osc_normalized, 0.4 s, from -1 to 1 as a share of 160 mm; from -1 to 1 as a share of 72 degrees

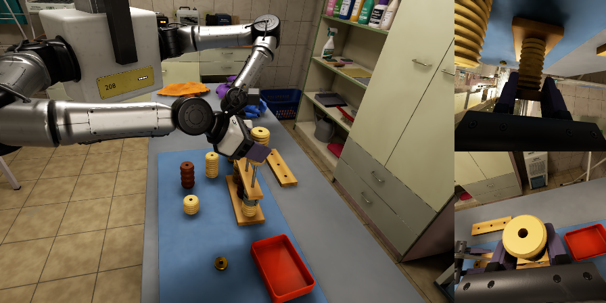R 648 -19 241, 55 67 -50, 77 -64 0, 42. L 529 78 108, 57 -47 -67, 64 77 0, 35. Camera 878 -426 553, -50 64 -58, 76 65 5

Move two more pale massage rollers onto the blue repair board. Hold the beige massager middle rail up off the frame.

[-0.030, -0.122, 0.230, 0.000, 0.000, 0.000, 0.32, -0.002, 0.001, 0.374, 0.000, 0.000, 0.000, 0.99]
